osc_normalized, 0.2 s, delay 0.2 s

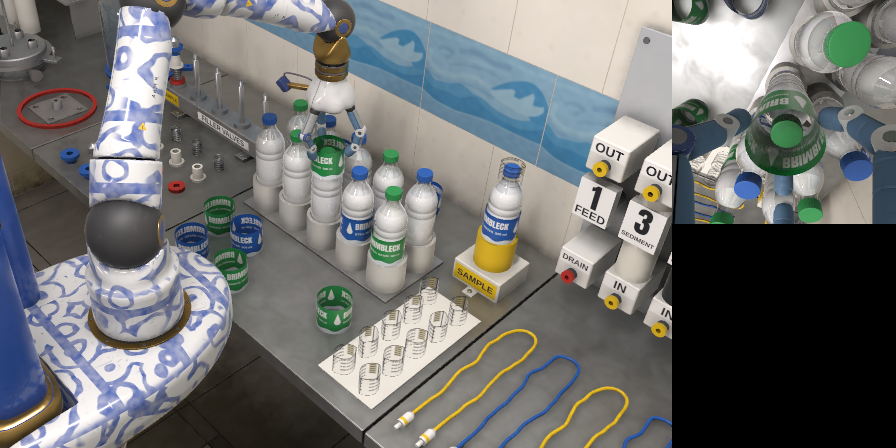R 526 65 239, -1 0 -100, 100 2 -1, 64, tips 0 -39 147, 36 20 146, -35 20 146. Base. Camera -342 -814 1027, 56 55 -62, 72 -69 4

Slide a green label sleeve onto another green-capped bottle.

[-0.006, -0.002, -0.242, 0.000, 0.000, 0.000, 0.30, 0.000, 0.000, 0.000, 0.000, 0.000, 0.000, 0.000, 0.000, 0.000, 0.000, 0.000, 0.000]
